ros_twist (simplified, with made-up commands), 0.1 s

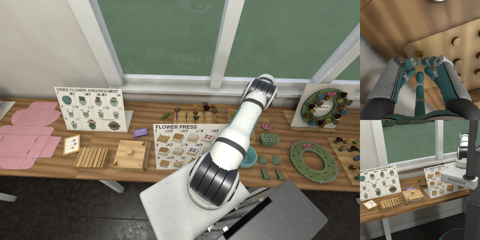R 356 -642 56, 0 0 -100, 45 89 0, 22, tips 0 -19 146, 19 -6 146, 11 16 146, -11 16 146, -18 -6 146. Base. Camera 3 145 943, 49 -30 -82, -52 -86 0

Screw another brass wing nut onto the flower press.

twist: {linear: {x: -0.046, y: -0.023, z: -0.041}, angular: {x: 0.00, y: 0.00, z: 0.00}}
gripper: {position: 0.022}
thumb: {thumb_x: 0.000, thumb_y: 0.000, thumb_z: 0.000}
index: {index_x: 0.000, index_y: 0.000, index_z: 0.000}
middle: {middle_x: 0.000, middle_y: 0.000, middle_z: 0.000}
ring: {ring_x: 0.000, ring_y: 0.000, ring_z: 0.000}
little: {little_x: 0.000, little_y: 0.000, little_z: 0.000}
cmd_vel: {linear: {x: 0.000, y: 0.000}, angular: {z: 0.00}}
